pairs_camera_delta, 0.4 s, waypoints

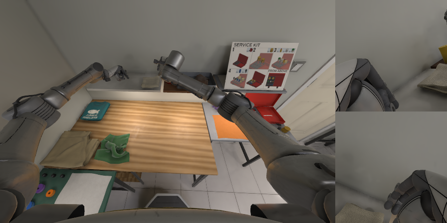R -54 -271 753, -37 37 85, 0 -92 40, 24, tips 15 30 135, 25 71 136, 6 71 135, -11 72 131. L -301 -253 833, 44 27 86, -33 94 -13, 0, tips 22 -48 87, 19 -51 134, 7 -48 80, -11 -43 72. Base. Head 0 48. Camera 836, 0 -66 -75

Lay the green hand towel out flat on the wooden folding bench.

R: position x=+1 y=+0 z=+0 rotation rx=+0.1 ry=+0.1 rz=+0.1 grip=+1 thumb thumb_x=+0 thumb_y=+0 thumb_z=+0 index index_x=+0 index_y=+0 index_z=+0 middle middle_x=+0 middle_y=+0 middle_z=+0 ring ring_x=+0 ring_y=+1 ring_z=+0 | L: position x=-23 y=+10 z=+3 rotation rx=+2.1 ry=+1.8 rz=+0.8 thumb thumb_x=+0 thumb_y=+0 thumb_z=+0 index index_x=+1 index_y=+1 index_z=+0 middle middle_x=+0 middle_y=+0 middle_z=+0 ring ring_x=+0 ring_y=+0 ring_z=+1 | base forward=+0 left=+0 turn_left=+0.0
